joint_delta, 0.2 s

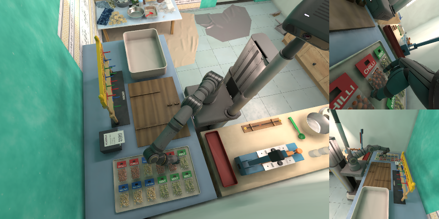R joints -40 66 -6 48 39 92 -154, 386 376 21, -2 25 -97, -100 4 3, 38, tips 13 5 105, 13 73 105, 5 36 62. Torso joints 463. Base. Camera 489 485 1001, -13 -42 -90, -97 23 3

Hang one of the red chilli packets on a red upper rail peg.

R501509501497499494497501t500500500i500500500
